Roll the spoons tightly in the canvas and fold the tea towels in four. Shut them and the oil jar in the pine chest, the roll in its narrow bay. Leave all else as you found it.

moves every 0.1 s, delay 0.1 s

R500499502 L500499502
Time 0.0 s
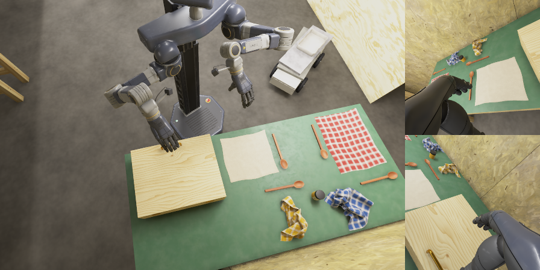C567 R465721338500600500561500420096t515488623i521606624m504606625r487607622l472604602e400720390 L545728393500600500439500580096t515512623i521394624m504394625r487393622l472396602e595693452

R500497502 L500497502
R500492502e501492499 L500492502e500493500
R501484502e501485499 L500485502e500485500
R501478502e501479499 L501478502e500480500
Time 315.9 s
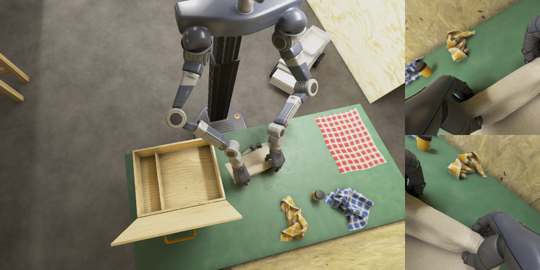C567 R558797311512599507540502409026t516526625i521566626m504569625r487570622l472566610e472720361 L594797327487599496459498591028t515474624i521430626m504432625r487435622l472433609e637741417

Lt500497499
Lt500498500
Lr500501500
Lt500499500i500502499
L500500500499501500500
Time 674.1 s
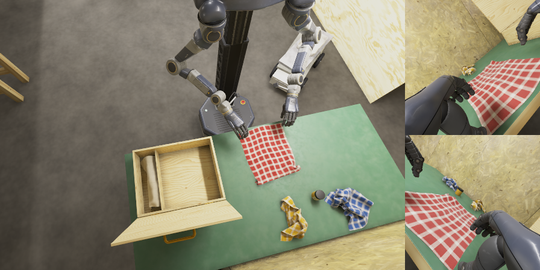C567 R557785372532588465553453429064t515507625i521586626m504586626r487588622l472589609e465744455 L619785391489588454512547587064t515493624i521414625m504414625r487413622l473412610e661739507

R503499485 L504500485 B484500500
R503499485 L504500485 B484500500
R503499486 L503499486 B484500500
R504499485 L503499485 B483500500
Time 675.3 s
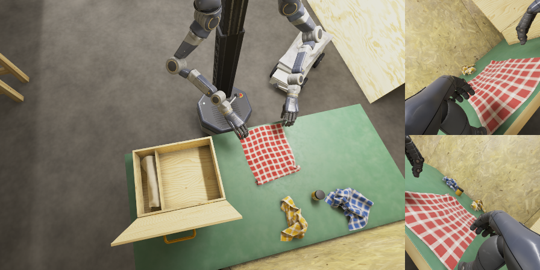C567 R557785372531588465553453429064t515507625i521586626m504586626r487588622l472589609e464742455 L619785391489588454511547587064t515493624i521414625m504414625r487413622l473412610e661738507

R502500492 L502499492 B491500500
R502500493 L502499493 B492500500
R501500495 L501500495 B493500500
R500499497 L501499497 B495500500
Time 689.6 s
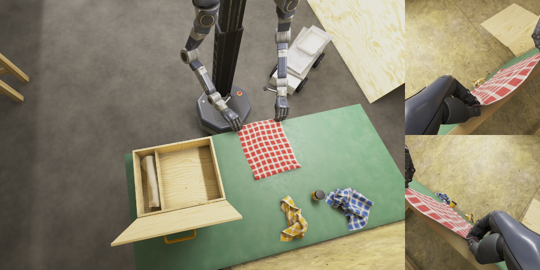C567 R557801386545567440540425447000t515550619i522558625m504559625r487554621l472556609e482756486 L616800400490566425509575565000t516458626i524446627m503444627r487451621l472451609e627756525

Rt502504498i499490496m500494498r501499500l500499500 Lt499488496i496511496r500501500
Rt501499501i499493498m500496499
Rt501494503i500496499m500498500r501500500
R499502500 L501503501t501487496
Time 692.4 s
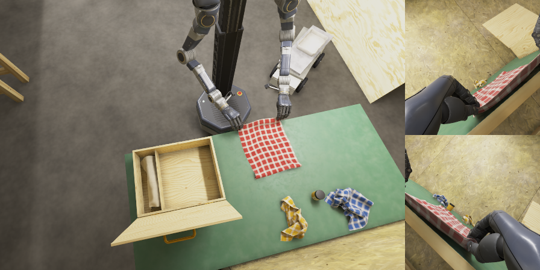C567 R557794384544567441540426446000t515546622i521556625m504555624r488552620l472552609e477754484 L616794399490567426508574566000t513454625i521446627m504449626r488456620l472451609e633754526

Rt504525486r500499500 Lt506467483i497524489
Rt504526485i499482492m500492496 Lt505466483m500511494
Rt504527485 Lt505465482i495524489
Rr500499500 Lt506464481i496525488r500501500
hold
R500498501 L499498501
R500493499501501500500r500499500 L500493499501500500500i496526488
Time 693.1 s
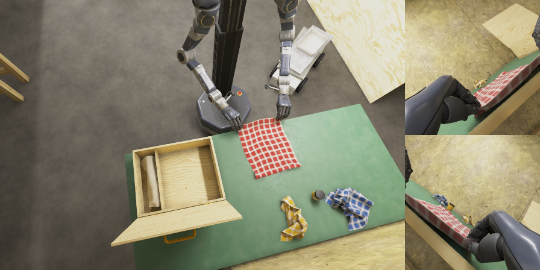C567 R557794384544567441540426446000t515547622i521556625m503555624r488550620l472552609e477754484 L616794399490567426508574566000t514453625i522446627m504449626r488456620l472451609e633754526

R500487497502501501500 L501487497503501500500
R502479494504501502500 L502480494505501500500
R503473492505501503500r500499500 L502473492506501500500
R503470492506501503500 L503470491506501500500
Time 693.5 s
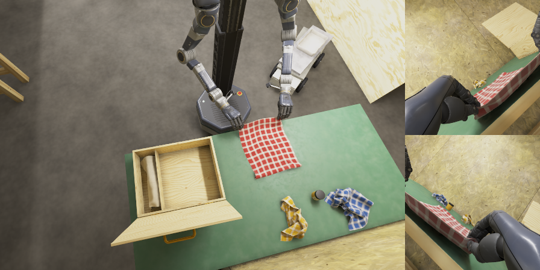C567 R557789382543570443541429443000t515547622i521556625m503555624r488549620l472552609e477754485 L617789398490570429509572569000t514454625i522447627m504449626r488457620l472451609e637752526

R502470492506502502500 L503471491507501500500
R502470491506502502500r500499500 L503471492507501500500
R503471491505502503500 L502470492506502500500
R503471493505501503500 L503471491506502500500
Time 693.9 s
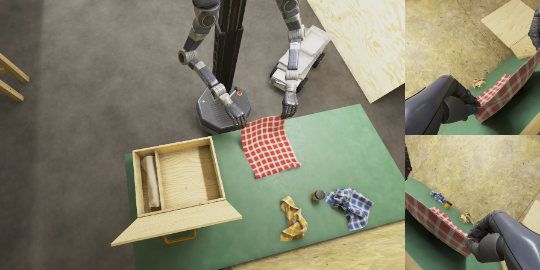C567 R559776379538577449542436436000t515547622i521556625m503555624r488548620l472552609e479755482 L618776394488577437510564576000t514453625i522447627m504449626r488457620l472451609e646748521

R503471494506502503500r500499499 L504471490506501500500
R505472496505502502500t505526485 L505471490506500500500
R507473499505503502500i499481491r500499500 L506472491505500500500
R508473502504504502500 L508473491504500500500
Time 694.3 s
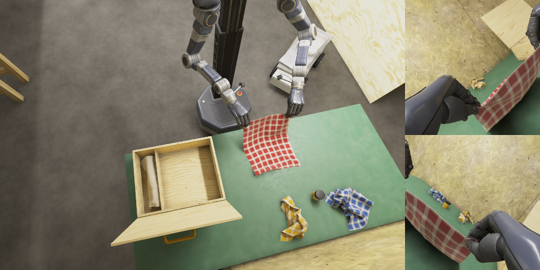C567 R561764376534582455543443430000t515547622i521556625m503555624r488547619l472552609e484757476 L620764389487583445512556582000t514453624i522447627m504449626r488457620l472451609e658740512

R510473504504504501500 L510473490504499500500
R511474505504504501500 L510474489505499501500
R511474506504503501500 L510474489505499501500
R511474506504503501500 L511474489504499500500
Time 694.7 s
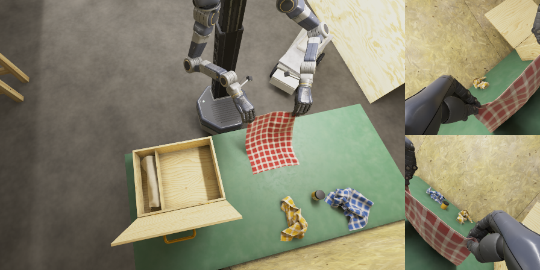C567 R565752377529587459540450423000t515547622i521556625m503555624r488547620l472552609e487755464 L624752384487587452510549586000t514453624i522447627m504449626r488457620l472451609e669726501

R511474506504504501500 L511473490504499500500e515466481
R512474507504504501500 L511473491504499500500e514464482
R512474508505504501500 L510474491504499500500
R511473509504503501500 L510474491504499500500
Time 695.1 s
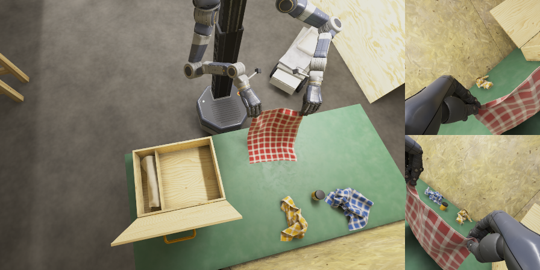C567 R570742379526589463537455418000t515548622i521556625m503555624r488547620l472552609e489751453 L629742380487589457509544589000t514453624i522447627m504449626r488457620l472451609e674714495

R511473509503503501500e511480467 L510474492504499500500
R510474510503503501500 L510473493503499500500
R510474510503503500500 L510474494502498500500
R510474511502502500500 L510473494502498500500
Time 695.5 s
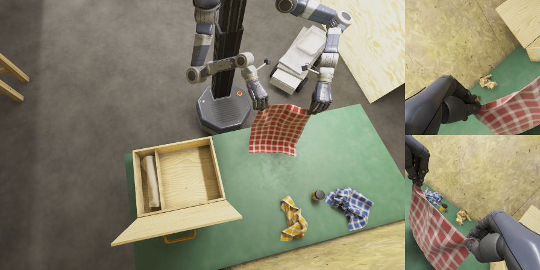C567 R575729384523592467533461414000t515548622i521556626m503555624r488547620l472552609e496741436 L634729376488592462507539592000t514453624i522447627m504449626r488457620l472451609e677700489

R510474511502502501500 L509473494502499500500
R510473511502503501500 L509474494502499500500e500480491
R509474510502503500500 L509475495502498501500e500481493
R507479509502502500500 L507479496e499485493
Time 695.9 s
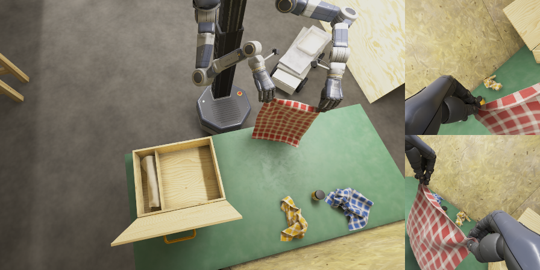C567 R580719388521593469530464412000t515548622i521556626m503555624r488547620l472552609e503734428 L638720373488593465506536593000t514453624i522447627m504449626r488457620l472451609e678694487

R505485507 L504484497501499500500
R502492504 L502491499
hold
hold
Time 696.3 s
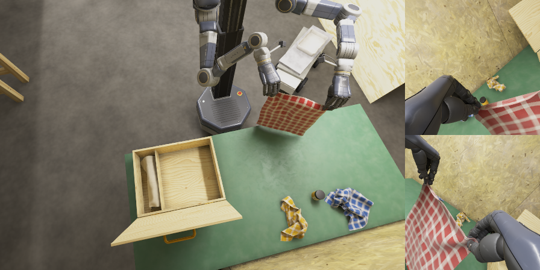C567 R582713390520593470528465411000t515548622i521557626m503554624r488547620l472552609e508729424 L641713372488593466504534594000t514453624i523447627m504449626r488457620l472451609e677689485

hold
hold
hold
hold
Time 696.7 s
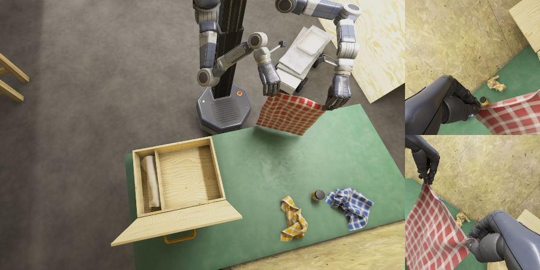C567 R582713390520593470528465411000t515548622i521557626m503554624r488547620l472552609e508729424 L641713372488593466504535594000t514453624i523447627m504449626r488457620l472451609e677689485

hold
hold
hold
hold
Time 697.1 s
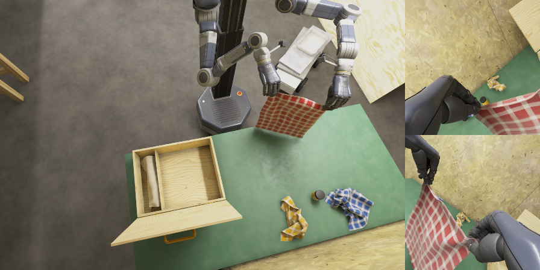C567 R582713390520593470529465411000t515548622i521557626m503554624r488547620l472552609e508729424 L641713372488593466504535594000t514453624i523447627m504449626r488457620l472451609e677689485

hold
hold
hold
hold
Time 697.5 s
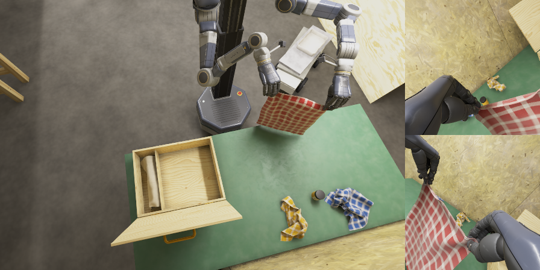C567 R582713390520593470529465411000t515548622i521557626m503554624r488547620l472552609e508729424 L641713372488593466504535594000t514453624i523447627m504449626r488457620l472451609e677689485

hold
hold
hold
hold
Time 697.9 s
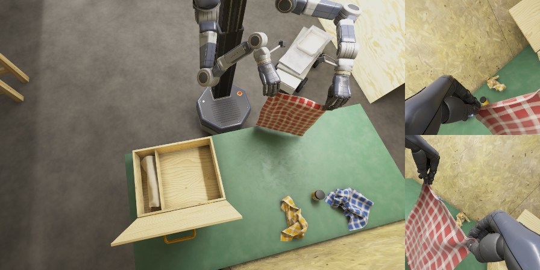C567 R582713390520593470529465411000t515548622i521557626m503554624r488547620l472552609e508729424 L641713372488593466504535594000t514453624i523447627m504449626r488457620l472451609e677689485

hold
hold
hold
hold
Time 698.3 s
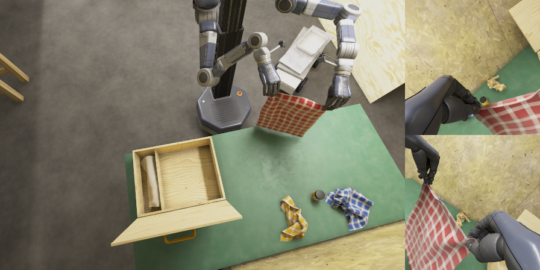C567 R582713390520593470529465411000t515548622i521557626m503554624r488547620l472552609e508729424 L641713372488593466504535594000t514453624i523447627m504449626r488457620l472451609e677689485

hold
hold
hold
hold
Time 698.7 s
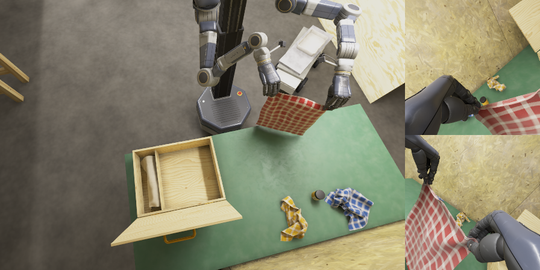C567 R582713390520593470529465411000t515548622i521557626m503554624r488547620l472552609e508729424 L641713372488593466504535594000t514453624i523447627m504449626r488457620l472451609e677689485

hold
B500502496
B502506489
B505511480
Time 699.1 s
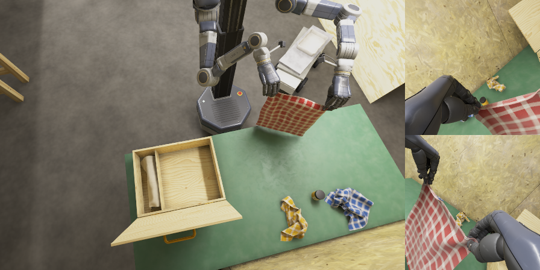C567 R582713390520593470528465410000t515548622i521557626m503554624r488547620l472552609e508729424 L640713371488593466505535594000t514453624i523447627m504449626r488457620l472451609e678689485

B507517471
B509522462
B512526453
B514530445
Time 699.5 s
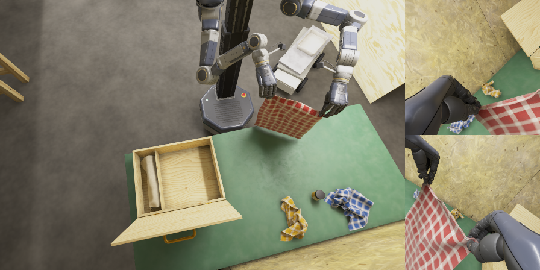C567 R578713386517593468519465408000t515548622i521557626m503554624r488547620l472552609e508729427 L634713362484593468514535593000t514453624i522447627m504448626r488457620l472451609e682689473

B515534439
L499499501 B517537433
B519540428
B520542424
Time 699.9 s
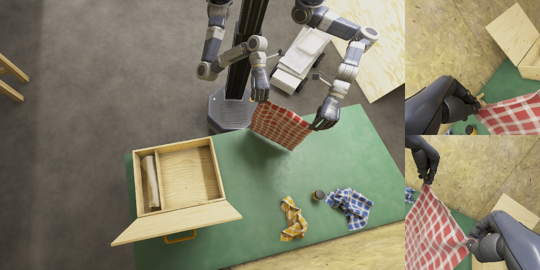C567 R568713380511593465501465406000t515548622i521557626m503554624r488547620l472552609e508729433 L619713345478593471531535589000t513453624i522447626m504448626r488457620l472451609e687689447

B520543422
B521544420
B521544419
B521544420
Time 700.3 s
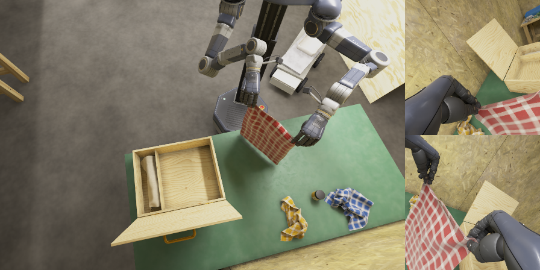C567 R554713374501593464476465409000t515548622i521557626m503554624r488547620l472552609e510729443 L593713327471593478554534577000t513453624i522447626m504448627r488457620l472451609e685689403

B520543423
B520541426
B519539429
B517536434
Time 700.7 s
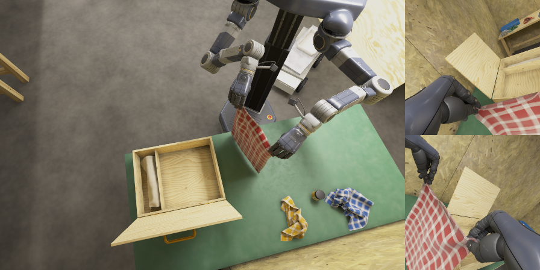C567 R541713372493593465456465417000t516548622i521557626m503554624r488547620l472552609e513729449 L569713318467593485570534563000t513453624i522448626m504448627r488457620l472451609e675689371

B514532441
B513528448
B511525456
B508520464
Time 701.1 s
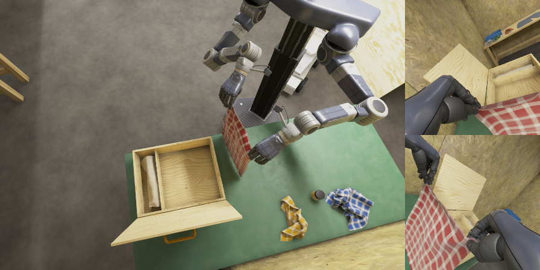C567 R532713373488593466444465425000t516548622i521557626m503554624r488547620l472552609e516729453 L551713315466593490578534552000t513453624i522448626m504447627r488457620l472451609e666689354

Ri499480491 B506515473
B504510483
B502505492
hold
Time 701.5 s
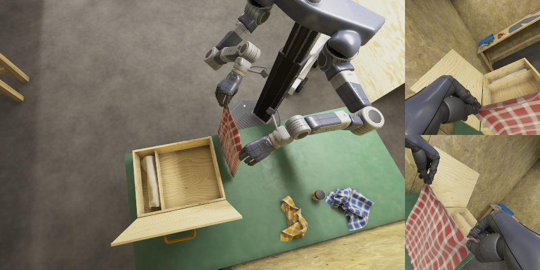C567 R528713374485593467439465429000t516548622i521557626m503554624r488547620l472552609e518729455 L543713314465593493582534546000t513453624i522448626m504447627r488457620l472451609e659689343

hold
hold
hold
hold
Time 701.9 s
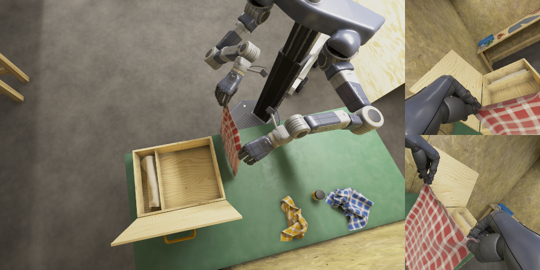C567 R528713374485593467439465429000t516548622i521557626m503554624r488547620l472552609e518729455 L543713315465593493582534546000t513453624i522448626m504447627r488457620l472451609e659689343

hold
L500499502
hold
hold
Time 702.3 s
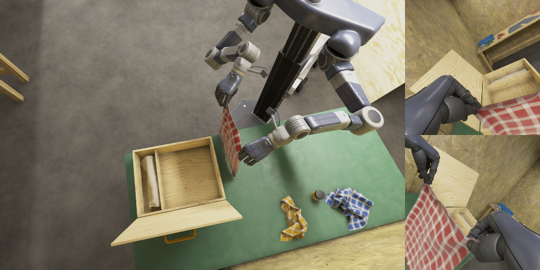C567 R528713374485593467439465429000t516548622i521557626m503554624r488547620l472552609e518729455 L543713315465593493582534546000t513453624i522448626m504447627r488457620l472451609e659689343

hold
hold
hold
hold
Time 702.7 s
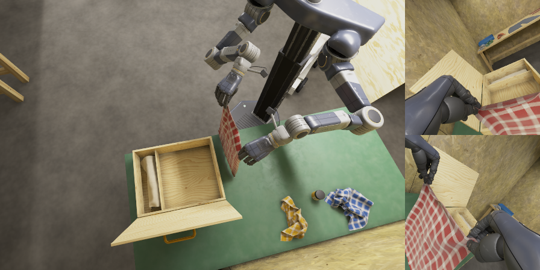C567 R528713374485593467439465429000t516548622i521557626m503554624r488547620l472552609e518729455 L543713315465593493582534546000t513453624i522448626m504447627r488457620l472451609e659689343

hold
hold
hold
hold
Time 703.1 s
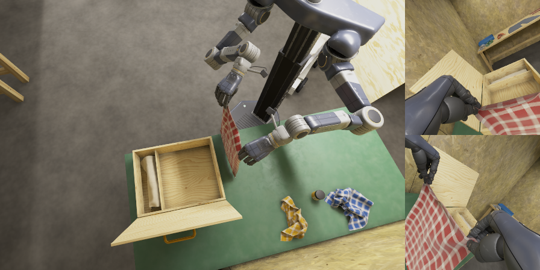C567 R528713374485593467439465429000t516548622i521557626m503554624r488547620l472552609e518729455 L543713315465593493582534546000t513453624i522448626m504447627r488457620l472451609e659689343

hold
hold
hold
hold
